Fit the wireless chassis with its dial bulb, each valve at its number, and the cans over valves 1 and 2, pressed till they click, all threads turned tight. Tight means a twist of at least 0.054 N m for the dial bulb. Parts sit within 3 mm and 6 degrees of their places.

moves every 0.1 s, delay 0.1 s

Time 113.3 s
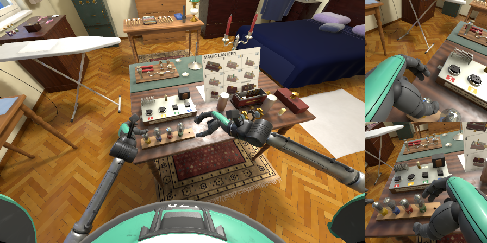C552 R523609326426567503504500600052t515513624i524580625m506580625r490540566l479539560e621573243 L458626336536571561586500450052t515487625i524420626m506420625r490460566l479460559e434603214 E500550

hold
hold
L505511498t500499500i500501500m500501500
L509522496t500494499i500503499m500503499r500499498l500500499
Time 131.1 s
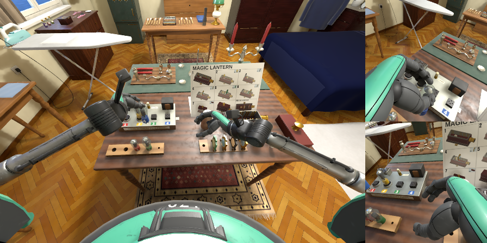C552 R522609326426567503504500600052t515513624i524580625m506580625r490540566l479539560e620573242 L464590339543571556579500439019t514472624i523440625m506436625r490458556l478458551e392574252 E500550

B507482508
hold
hold
hold
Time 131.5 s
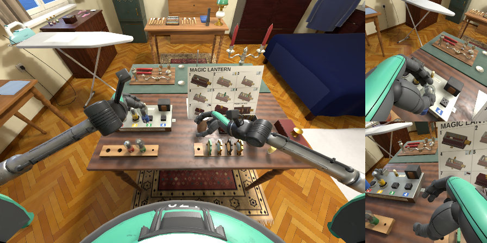C552 R522609326425567503504500600052t515513624i524580625m506580625r490540566l479539560e619573242 L464590339543571556579500439019t514472624i523440625m507436625r490458556l478458551e392574251 E500550

hold
hold
hold
hold
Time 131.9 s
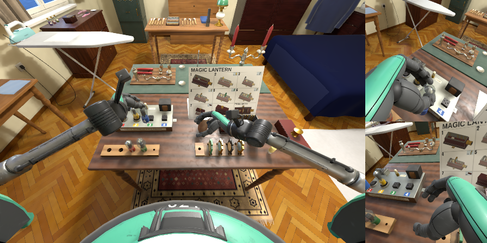C552 R523609327426567503504500600052t515513624i524580625m506580625r490540566l479539560e621573243 L464590339543571556579500439019t514472624i523440625m507436625r490458556l478458551e394574252 E500550

hold
hold
hold
L504504507501500500500
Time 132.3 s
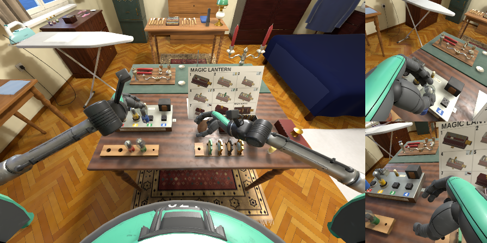C552 R523609327426567503504500600052t515513624i524580625m506580625r490540566l479539560e621573243 L464590339543571556579500439019t514472624i523440625m507436625r490458556l478458551e393574252 E500550

L509509516502499501500t502493498
L512514524502499501500
L514517530503499501500
L517521536504498502500
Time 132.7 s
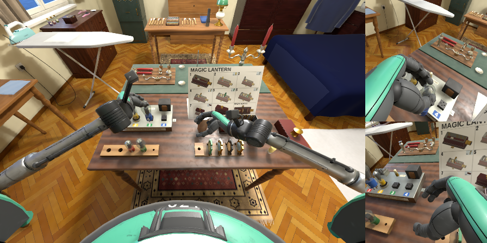C552 R523609327426567503504500600052t515513624i524580625m506580625r490540566l479539560e621573243 L467594345542570558580502440019t515472624i523440625m507436625r490458556l478458551e398578255 E500550

L520523540504498502500t500491498i500502499m499506498e532515523
L520525540504498502500t500490498r500499500e532512523
L518524537504498502500i500503499m499507497e531510519
L513525526503499501500e523508511
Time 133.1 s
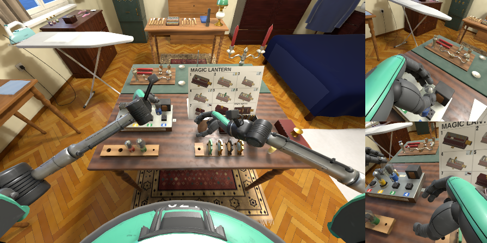C552 R523609326426567503504500600052t515513624i524580625m506580625r490540566l479539560e621573243 L475603362538568562581508442019t515471624i523440625m506436625r490457556l478458551e411585264 E500550

L507524514e514506504
L502523504501500500500t500490497e507505499
L500518500t500492498i500501500m500506498
L500510500t499493498i499500500m500505498
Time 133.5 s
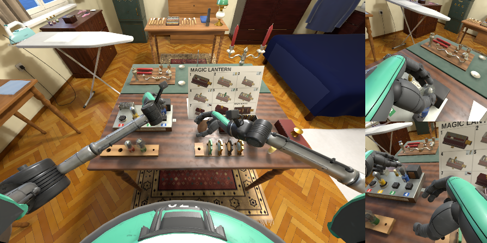C552 R523609326426567503504500600052t515513624i524580625m506580625r490540566l479539560e621573243 L478614369537567565581510443018t515471624i524441625m506436625r490457556l478458551e418588267 E500550

L500503500
Li500501500
hold
hold
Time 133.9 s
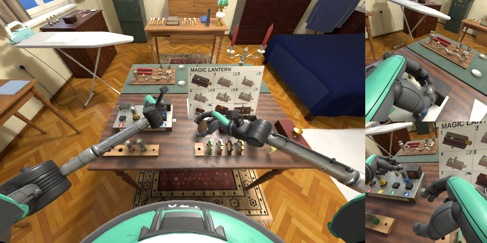C552 R523609326426567503504500600052t515513624i524580625m506580625r490540566l479539560e621573243 L478617369537567565581510443019t515471624i523440625m506436625r490457556l478458551e419588266 E500550

L500502499503499502500
L500504499505499504500
L500504499
L500503499501500502500
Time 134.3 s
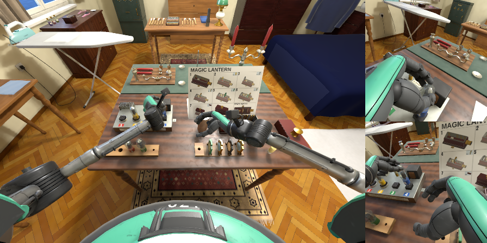C552 R523609327426567503504500600052t515513624i524580625m506580625r490540566l479539560e621573243 L478617369535565567581515444019t515471624i524440625m506436625r490457556l478458551e420589266 E500550

L500504499
L500504500
L500504500
L501504500
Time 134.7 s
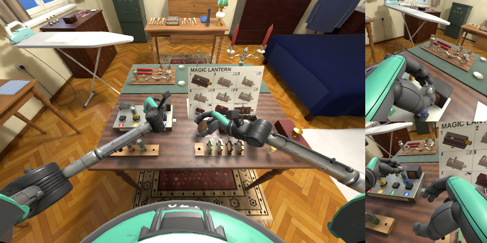C552 R523609327426567503504500600052t515513624i524580625m506580625r490540566l479539560e621573243 L478619369534565568581517444019t515471624i524440625m506436625r490457556l478458551e420589265 E500550

L501506500
L500508500t500492498i499502499m500507498
L500509500t499491498i499503499
L500510500
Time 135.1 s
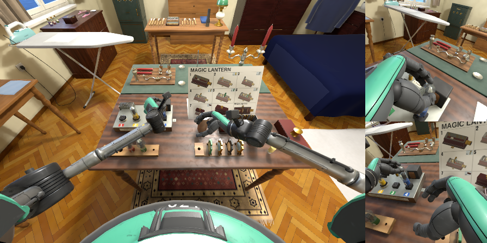C552 R523609327426567503504500600052t515513624i524580625m506580625r490540566l479539560e621573243 L478620369534564569581517444018t516471624i524439625m506435625r490457556l478458551e420590266 E500550

L500510500i499504499m500508497
hold
hold
L499506500
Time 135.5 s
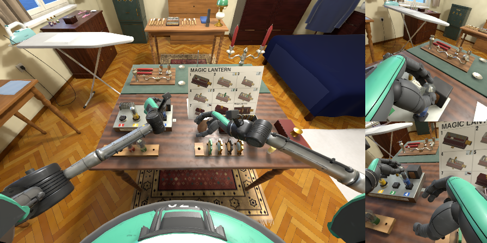C552 R523609327426567503504500600052t515513624i524580625m506580625r490540566l479539560e621573243 L478620370534564569581517444018t516470624i525439625m506435625r490457556l478458551e420590266 E500550

L499503500
L500503501
hold
hold
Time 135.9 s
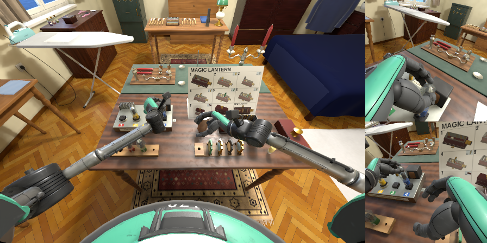C552 R523609327426567503504500600052t515513624i524580625m506580625r490540566l479539560e621573243 L478620369534565568581517444018t516471624i524439625m506435625r490457556l478458551e420590265 E500550

hold
L500500500
L499497500500499500500
L500497500502499499500
L502498498503500499500
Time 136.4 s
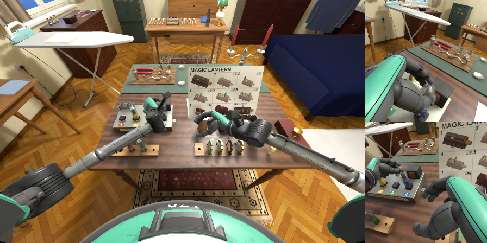C552 R523609326426567503504500600052t515513624i524580625m506580625r490540566l479539560e621573243 L478619369533564569582517445018t515471624i524440625m506436625r490457556l478458551e420590265 E500550

L502499497502500499500
L500500499
L500502500
L500504500
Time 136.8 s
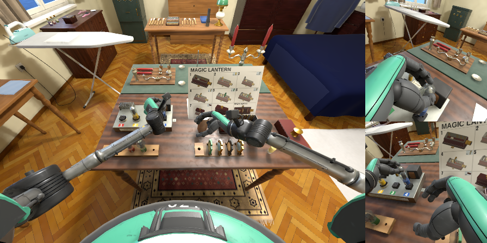C552 R523609327426567503504500600052t515513624i524580625m506580625r490540566l479539560e621573243 L478619369534562570582517445018t515471624i524440625m506436625r490457556l478458551e420590264 E500550

L500504500e499499502
L500505500
hold
hold
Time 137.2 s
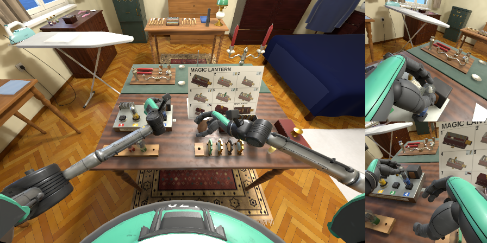C552 R523609327426567503504500600052t515513624i524580625m506580625r490540566l479539560e621573243 L479619369534562571582518445018t515471624i524440625m506436625r490457556l478458551e420590265 E500550

hold
L499500500500500500500
L499497499500499500500
L500496499499494499500
L502497499499489498500
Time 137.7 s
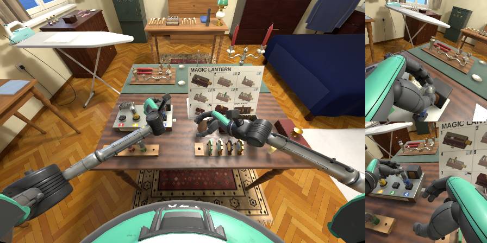C552 R523609326426567503504500600052t515513624i524580625m506580625r490540566l479539560e621573243 L478619368533562571583517446018t515471624i524440625m506436625r490457556l478458551e420590264 E500550

L502500499499492498500
L501501500
L499502500500499500500
L499503500
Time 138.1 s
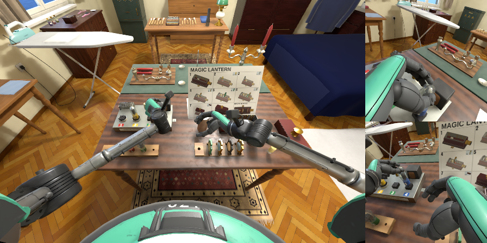C552 R523609326426567503504500600052t515513624i524580625m506580625r490540566l479539560e621573243 L479619368528562573588515454018t515471624i524440625m506436625r490457556l478458551e424592265 E500550

L500504500
L501504500
hold
L500504500
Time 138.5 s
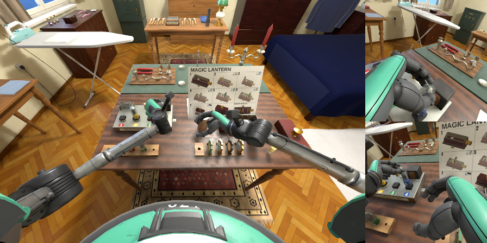C552 R523609327426567503504500600052t515513624i524580625m506580625r490540566l479539560e621573243 L479619368527562574588515455018t515471624i524440625m506436625r490457556l478458551e425592265 E500550

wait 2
L500500500500500500500
L500497500
L499496500500505500500
L498497501500511499500e480491497
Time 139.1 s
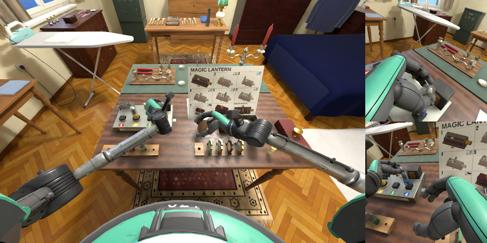C552 R523609326426567503504500600052t515513624i524580625m506580625r490540566l479539560e621573243 L479619368527562574588515455018t515471624i524440625m506436625r490457556l478458551e425592265 E500550

L498499501500515499500
L498499501500514499500
L499500500500509499500
hold
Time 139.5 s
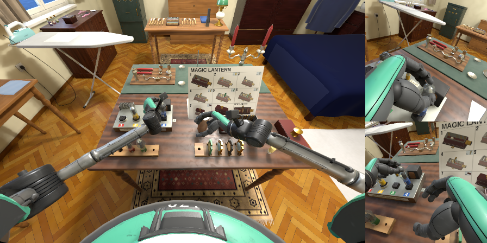C552 R523609327426567503504500600052t515513624i524580625m506580625r490540566l479539560e621573243 L479619368541561567578514439018t515471624i524440625m506436625r490457556l478458551e417589264 E500550

L501502500
L500503501
L500504500
L499504500
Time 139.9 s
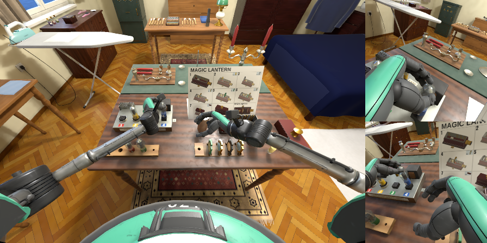C552 R523609327426567503504500600052t515513624i524580625m506580625r490540566l479539560e621573243 L479619369543561566577514437018t515471624i524440625m506436625r490457556l478458551e416588263 E500550

hold
hold
hold
L500500500
L500497500500498500500
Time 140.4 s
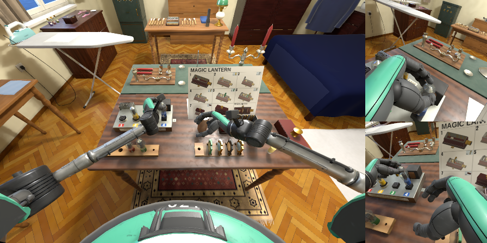C552 R523609327426567503504500600052t515513624i524580625m506580625r490540566l479539560e621573243 L479620369544561567577514437018t515471624i524440625m506436625r490457556l478458551e416589263 E500550

L500496499500493500500
L501497498500489500500
L502499498500487500500
L502500498500486501500e521507507
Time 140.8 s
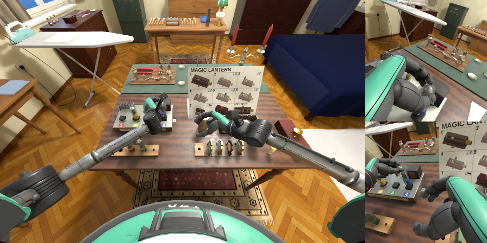C552 R523609326426567503504500600052t515513624i524580625m506580625r490540566l479539560e621573243 L479619368538561570582514444018t515471624i524440625m506436625r490457556l478458551e419590263 E500550

L502500498500485501500
L501500499500486500500
L501500500500492500500
L500501500
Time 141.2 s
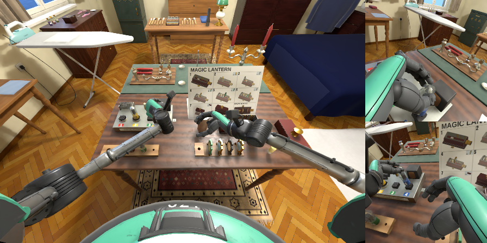C552 R523609326426567503504500600052t515513624i524580625m506580625r490540566l479539560e621573243 L479618368522561576591514462018t515471624i524440625m506436625r490457556l478458551e428593266 E500550

L500502500
L500503500
L500504500
L500504499
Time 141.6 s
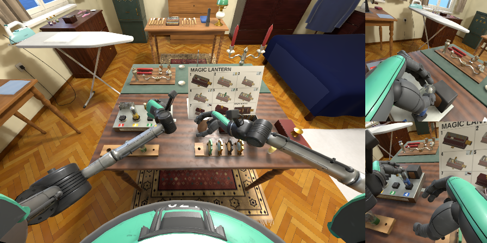C552 R523609327426567503504500600052t515513624i524580625m506580625r490540566l479539560e621573243 L479619368520561577592515464018t515471624i524440625m506436625r490457556l478458551e430593266 E500550

L500504499
L500504500
hold
hold
L500500500
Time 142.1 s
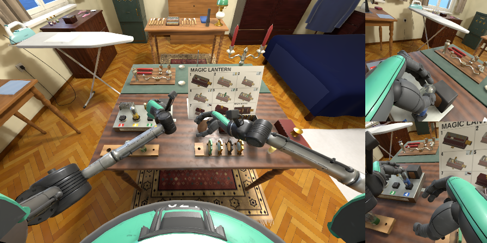C552 R523609327426567503504500600052t515513624i524580625m506580625r490540566l479539560e621573243 L479619368520560577592515464018t515471624i524440625m506436625r490457556l478458551e430593266 E500550

L499497500500501500500
L498496501500507500500
L498497502500514500500e475492497
L498499502500518500500
